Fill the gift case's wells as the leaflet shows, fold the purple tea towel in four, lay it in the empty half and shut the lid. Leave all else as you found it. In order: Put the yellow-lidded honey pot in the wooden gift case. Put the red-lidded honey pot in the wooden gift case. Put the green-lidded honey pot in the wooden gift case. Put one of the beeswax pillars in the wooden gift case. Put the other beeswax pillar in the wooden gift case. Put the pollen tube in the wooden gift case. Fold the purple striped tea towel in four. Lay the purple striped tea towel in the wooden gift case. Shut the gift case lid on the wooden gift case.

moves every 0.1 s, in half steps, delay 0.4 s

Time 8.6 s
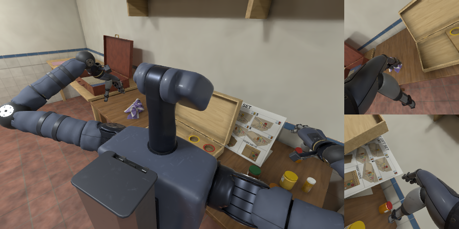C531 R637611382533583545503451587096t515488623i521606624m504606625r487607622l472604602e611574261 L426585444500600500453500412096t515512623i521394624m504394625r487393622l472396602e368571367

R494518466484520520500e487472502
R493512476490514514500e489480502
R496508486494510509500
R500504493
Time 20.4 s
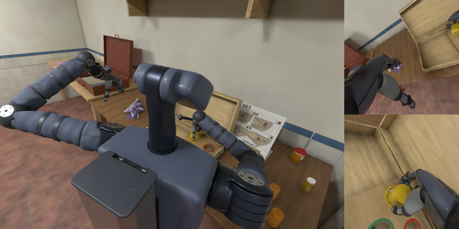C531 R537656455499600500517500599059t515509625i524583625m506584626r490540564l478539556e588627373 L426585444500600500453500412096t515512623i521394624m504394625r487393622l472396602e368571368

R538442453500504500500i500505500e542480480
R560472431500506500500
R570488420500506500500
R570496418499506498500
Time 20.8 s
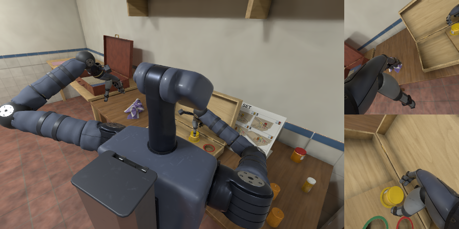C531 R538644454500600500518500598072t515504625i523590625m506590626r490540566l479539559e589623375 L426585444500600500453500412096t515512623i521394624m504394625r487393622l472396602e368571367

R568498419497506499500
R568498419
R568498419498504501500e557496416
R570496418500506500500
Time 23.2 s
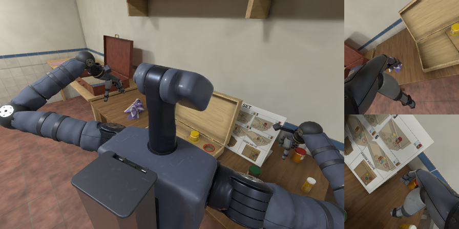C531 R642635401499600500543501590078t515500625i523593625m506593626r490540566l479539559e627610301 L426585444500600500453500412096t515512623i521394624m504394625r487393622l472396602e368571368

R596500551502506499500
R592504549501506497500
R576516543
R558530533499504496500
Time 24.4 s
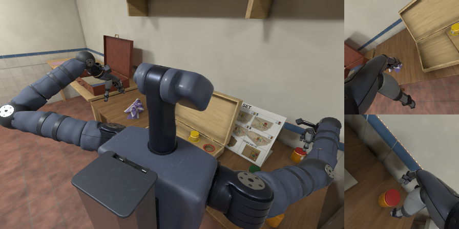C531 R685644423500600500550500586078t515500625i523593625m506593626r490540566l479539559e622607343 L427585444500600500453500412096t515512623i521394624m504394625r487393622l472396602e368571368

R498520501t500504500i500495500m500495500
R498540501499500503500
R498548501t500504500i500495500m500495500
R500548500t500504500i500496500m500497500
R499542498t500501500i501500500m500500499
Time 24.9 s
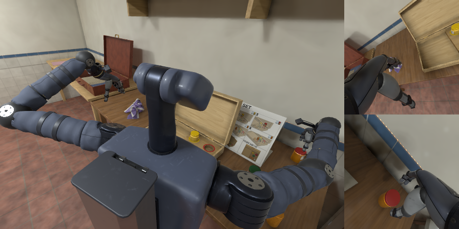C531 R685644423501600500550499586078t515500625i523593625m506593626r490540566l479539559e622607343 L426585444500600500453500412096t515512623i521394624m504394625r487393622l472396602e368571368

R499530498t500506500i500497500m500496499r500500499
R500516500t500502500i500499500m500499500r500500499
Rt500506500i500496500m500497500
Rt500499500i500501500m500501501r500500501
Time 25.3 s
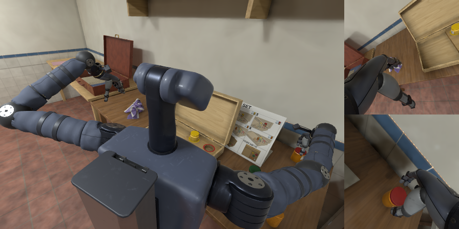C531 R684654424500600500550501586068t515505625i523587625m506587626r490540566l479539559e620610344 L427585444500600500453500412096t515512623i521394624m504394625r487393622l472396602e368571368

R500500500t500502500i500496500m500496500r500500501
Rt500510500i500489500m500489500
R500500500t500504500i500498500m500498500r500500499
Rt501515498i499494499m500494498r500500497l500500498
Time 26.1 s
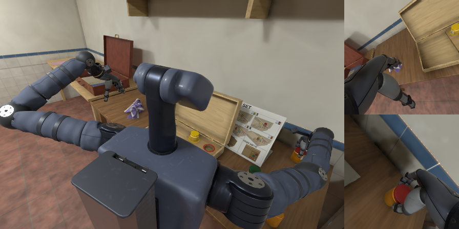C531 R684658423500600500550500586051t515514625i524579626m506580626r490540566l479539559e620612344 L427585444500600500453500412096t515512623i521394624m504394625r487393622l472396602e368571368

R500452500t502531491r500500497l500500498
R500426500t502530492i498484497m500482496r500500497l500500498
R496406498t501528493i499486498m500484497l500500498
R481400489t501526494i499487498m500486497r500501497l500501498e518468469
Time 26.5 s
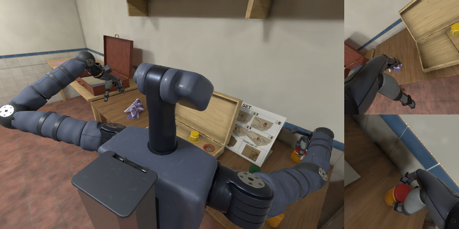C531 R684658423499600500550501586045t516518624i524577625m506579625r490540562l479540556e620612344 L427585444500600500453500412096t515512623i521394624m504394625r487393622l472396602e368571368

R460414479500498500500t500523495i499489498m500487497l500501498
R436448465500496500500t500520496i499490498m500489497
R416480457501494502500t500517497i499492499r499501499l500501499
R406496452499492503500m500490498
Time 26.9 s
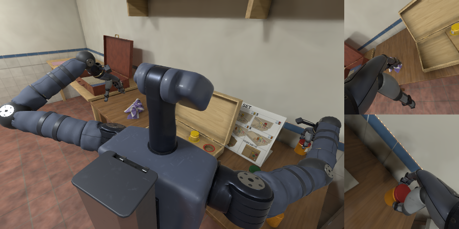C531 R684644424500600500550500586045t516517624i524576625m506579625r490540559l479540553e621607344 L427585444500600500453500412096t515512623i521394624m504394625r487393622l472396602e368571368

R401498453498492501500r500502499
R399500452498492501500t501520496i499491499m500489497
R400500451499494503500t501521496
R402500450499494503500m500488497
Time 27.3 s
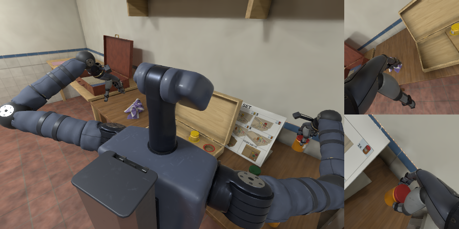C531 R669631415500600501548499588046t515517625i524576625m506578625r490541557l478541551e626608327 L427585444500600500453500412096t515512623i521394624m504394625r487393622l472396602e368571368

R403498451499492503500
R401498453499492503500
R401500453499492503500e497474445
R401500453499494503500
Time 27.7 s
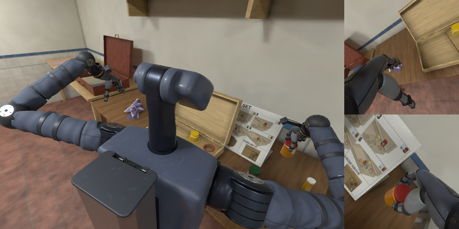C531 R647631405501600500543500590046t515517625i524576626m506579625r490543556l478541551e628611310 L427585444500600500453500412096t515512623i521394624m504394625r487393622l472396602e368571368

R401498453499494503500
R400498458500492500500
R400498468500492500500
R402498500499492503500
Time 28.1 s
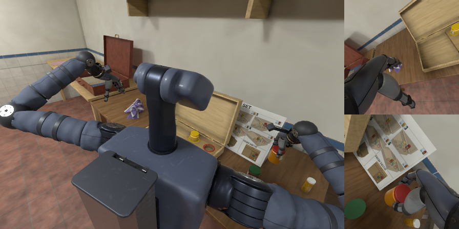C531 R625631394500600500538500593046t515517625i524576626m506578625r490543556l478541551e627607296 L427585444500600500453500412096t515512623i521394624m504394625r487393622l472396602e368571368

R406498539499492503500
R417500567498492501500
R427500582498492501500
R432498586500492500500
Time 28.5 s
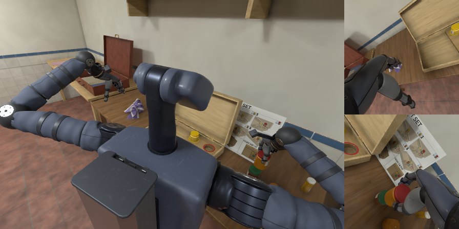C531 R606631386501600500534499594046t515517625i524576626m506579625r490543556l478541551e626603290 L427585444500600500453500412096t515512623i521394624m504394625r487393622l472396602e368571368

R432496586500494500500
R433498583500494500500
R434498585502492499500
R434498585502492499500e459498594
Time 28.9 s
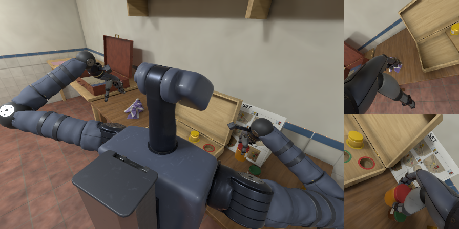C531 R585631401499600500527500596046t515517625i524576626m506579625r490543556l478541551e626615316 L427585444500600500453500412096t515512623i521394624m504394625r487393622l472396602e368571368

R433500583501494502500e453494589
R440510573501496502500e455500570
R452524561503496501500
R472542538
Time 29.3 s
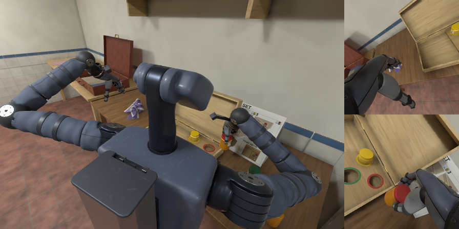C531 R570631420500600499522501598046t515517625i524576626m506579625r490543556l478541551e618619343 L427585444500600500453500412096t515512623i521394624m504394625r487393622l472396602e368571368

R490558514502498499500
R499556503
R502540499501500502500
R502520499
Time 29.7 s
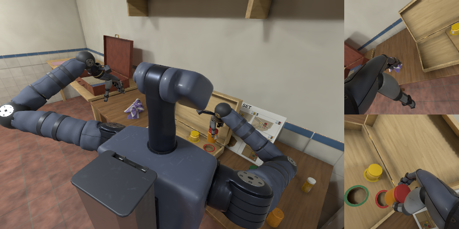C531 R558635435500600500518500598046t515517625i524576626m506579625r490543556l478541551e608619359 L426585444500600500453500412096t515512623i521394624m504394625r487393622l472396602e368571367

hold
hold
hold
hold
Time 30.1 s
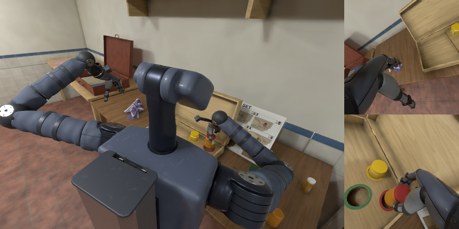C531 R557646436500600500518500598046t515517625i524576626m506578625r490543556l478541551e606625357 L427585444500600500453500412096t515512623i521394624m504394625r487393622l472396602e368571367

R499504496
R500512493
R500520493
R499522496
R500524500
R500522500
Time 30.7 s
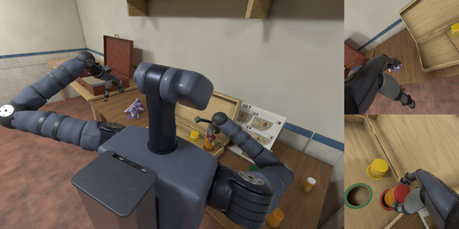C531 R557647435500600500518500598046t515517625i524576626m506578625r490543556l478541551e607626357 L426585444500600500453500412096t515512623i521394624m504394625r487393622l472396602e368571367

R500522500
R500518500
R500510500
hold
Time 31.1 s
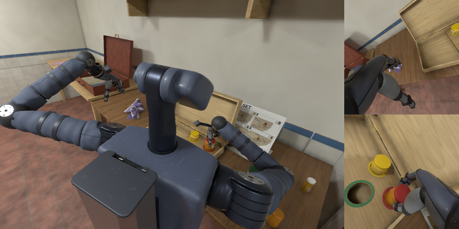C531 R557652435499600500518500598046t515517625i524576626m506579625r490543556l478541551e607628355 L427585444500600500453500412096t515512623i521394624m504394625r487393622l472396602e368571367

hold
hold
R501500497t500510499i499495500m500494499
Rt501500500i500499500m500499500
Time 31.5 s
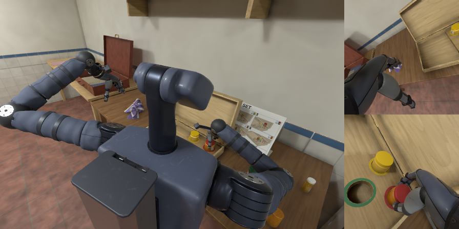C531 R557656435499600500518500598046t515517625i524576626m506578625r490543556l478541551e606630353 L427585444500600500453500412096t515512623i521394624m504394625r487393622l472396602e368571367

Rt500499500i500502500m500502500
Rt500498500i500503500m500503500
R500500500t500497500i500504500m500504500
Rt500494500i500506500m500505500r500499502l500499501
Rt500495500m500502500r500497503l501497503
Rt500498500r500498506l500498505
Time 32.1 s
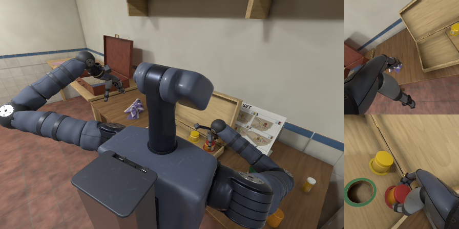C531 R557656435499600500518500598050t515514625i524578626m506580626r490543556l478541551e606630353 L426585444500600500453500412096t515512623i521394624m504394625r487393622l472396602e368571367

Rr500499504l500499503
Rr500500503l500500502
R500488500r500500502l501500502
R500468500500498500500
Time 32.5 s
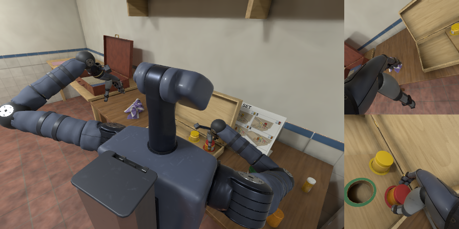C531 R557656435500600500518500598060t515509625i524584626m506584626r490541558l479539553e606630353 L426585444500600500453500412096t515512623i521394624m504394625r487393622l472396602e368571367

R502446496500494500500t500491500i500509500m500509500r500500502
R511428491500490500500r500500502l500500502e519460507
R528432474500484500500
R551456450500476500500r500500502l500500502
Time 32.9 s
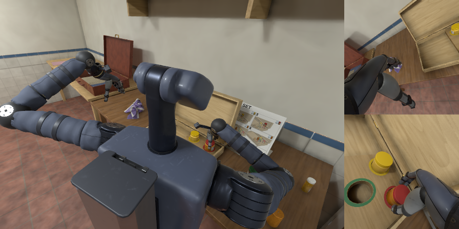C531 R557654435499600500518500598059t515510625i524584626m506584626r490540563l479539557e606630354 L426585444500600500453500412096t515512623i521394624m504394625r487393622l472396602e368571367

R566478433500472500500
R573490425500470500500
R573496425500470500500
R571496426498470501500
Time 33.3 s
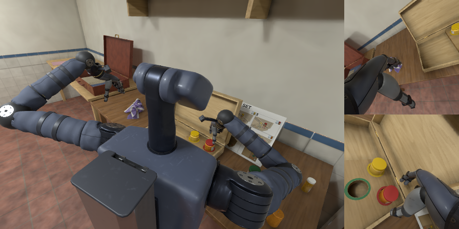C531 R562640431500600500508500600077t515501625i524593626m506592626r491540565l479539559e611623353 L426585444500600500453500412096t515512623i521394624m504394625r487393622l472396602e368571368

R571496429498472501500
R572496428500472500500
R572496428499470498500
R572496428497470499500
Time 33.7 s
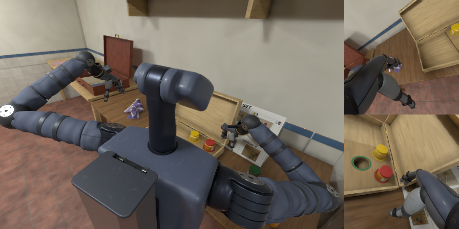C531 R578638414500600501485499599077t515501625i524593626m506593626r491540566l479539560e622620331 L427585444500600500453500412096t515512623i521394624m504394625r487393622l472396602e368571368

R565506435498474501500
R554524447500480500500
R536534464500486500500
R516534485
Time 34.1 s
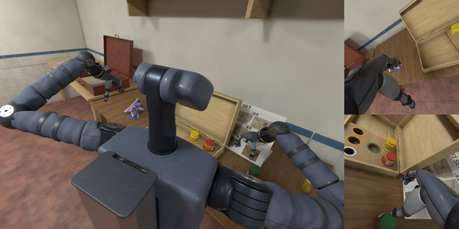C531 R594637398501600500463500593077t515501625i524593626m506593626r491540566l479539560e627613307 L427585444500600500453500412096t515512623i521394624m504394625r487393622l472396602e368571368

R503524498
R500512500
hold
hold
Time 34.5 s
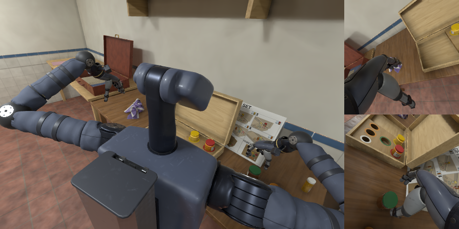C531 R604641388500600500451500587077t515501625i524593626m506593626r491540566l479539560e626607291 L427585444500600500453500412096t515512623i521394624m504394625r487393622l472396602e368571368

R501518497500498500500t500503500i500498500m500496500
R501538494i500497500
R501548494t500503500m500495500
R501546497t500503500i500497500m500496500
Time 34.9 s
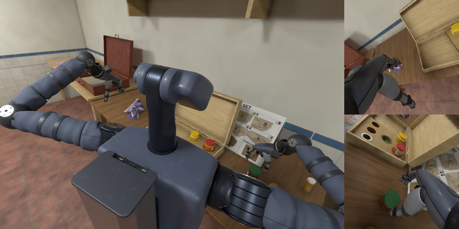C531 R604644388500600500451500587077t515501625i524593626m506593626r491540566l479539560e626607290 L426585444500600500453500412096t515512623i521394624m504394625r487393622l472396602e368571368

R499540498t500503500i500497500
R498532501t500503500i500497500
R500518500t499500500i500502500
Rt500505500i500499500m500496499r500500499l500500499
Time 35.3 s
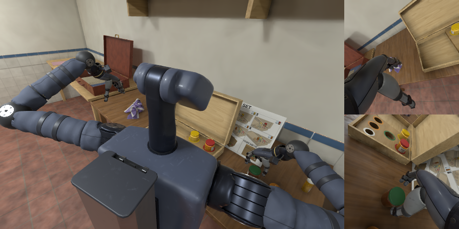C531 R604653387500600500450500587071t515503625i524590626m506588626r491540566l479539560e625608289 L427585444500600500453500412096t515512623i521394624m504394625r487393622l472396602e368571368

Rt500502500i500498500m501500500r499500500l501500500
Rt500504500i500498500m500498500l500500499
Rt500515499i500493500m500492499r500500498l500501498
Rt500506500i500495500m500492500r500500501l500500501
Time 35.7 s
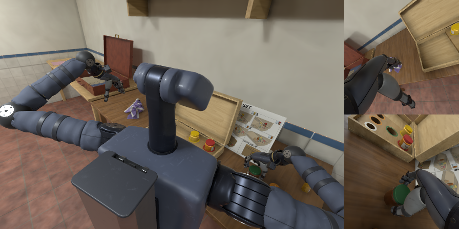C531 R604658387500600500450500587067t515506625i524589626m506586626r491540566l479539560e625610289 L427585444500600500453500412096t515512623i521394624m504394625r487393622l472396602e368571368

Rt500504500i500490500m500495500r500500501l500500501
Rt500504500i500499500r500500501
Rt501518497i499495499m500492498r500500498l500500498
Rt502530492i499490498m500486496r500500497l501500497
